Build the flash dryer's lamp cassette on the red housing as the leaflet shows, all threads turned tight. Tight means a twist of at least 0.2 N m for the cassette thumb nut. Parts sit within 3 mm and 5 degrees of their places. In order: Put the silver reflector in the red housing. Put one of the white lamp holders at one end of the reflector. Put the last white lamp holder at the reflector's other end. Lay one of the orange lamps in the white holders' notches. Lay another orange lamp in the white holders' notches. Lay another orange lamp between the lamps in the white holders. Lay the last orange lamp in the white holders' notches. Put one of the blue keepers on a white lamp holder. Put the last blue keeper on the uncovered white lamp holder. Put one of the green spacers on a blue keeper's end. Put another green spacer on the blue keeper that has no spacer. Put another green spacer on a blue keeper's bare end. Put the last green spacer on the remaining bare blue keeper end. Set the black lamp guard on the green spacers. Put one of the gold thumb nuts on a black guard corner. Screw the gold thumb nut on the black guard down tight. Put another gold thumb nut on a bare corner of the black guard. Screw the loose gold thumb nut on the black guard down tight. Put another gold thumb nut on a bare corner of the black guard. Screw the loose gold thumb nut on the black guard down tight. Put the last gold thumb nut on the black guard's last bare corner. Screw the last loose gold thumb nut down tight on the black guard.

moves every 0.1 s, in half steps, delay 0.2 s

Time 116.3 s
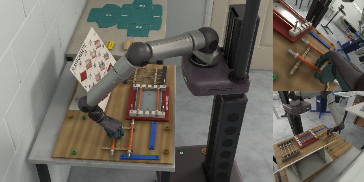C539 R473830563499600500600501490014t515532624i524561625m506561625r490540566l478539560e505714563

Ri500496500m500501500
Rt500498500i500495500
Rt501503499i499499499m500497498l501500499
Rt501508497i499497498m500494498r500500498l501500498
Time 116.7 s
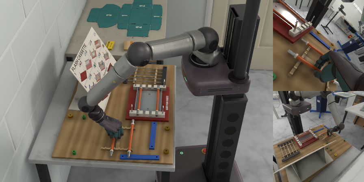C539 R473830563499600500600501490010t515534624i524558626m506559626r490540566l478539560e505714563

Rt501513496i499496498m499492498r500500497l501500497
Ri499495498m499494498r500500497
Rr500500497l501500497
Rr500500497
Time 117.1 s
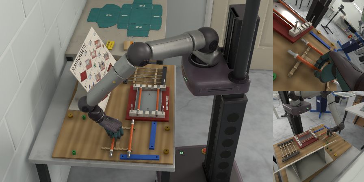C539 R473830563499600500600501490007t515535623i524557625m506557625r490540564l479539557e505714563

R502490501r500500497l500500498
R502472501r500500497l500500498
R512452499
R532436495r500501497l500501498
